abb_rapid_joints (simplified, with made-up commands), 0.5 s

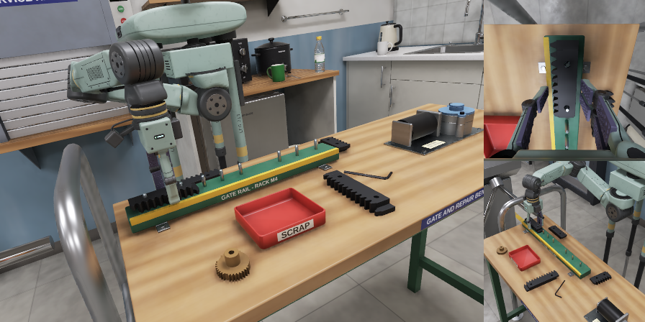R joints 91 109 -78 108 -68 95 110, 601 -251 917, -1 0 -100, -100 1 1, 56. Torso joints 577. Camera 1163 -331 1174, -85 37 -37, 45 88 -13
MoveAbsJ [91.1,108.9,-78.2,107.6,-68.3,95.3,110.0], v10, fine, tool0;
g_MoveTo 55.9;
Set_torso [577.2];

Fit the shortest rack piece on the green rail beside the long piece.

MoveAbsJ [87.8,111.7,-69.6,109.5,-62.2,100.7,110.5], v200, fine, tool0;
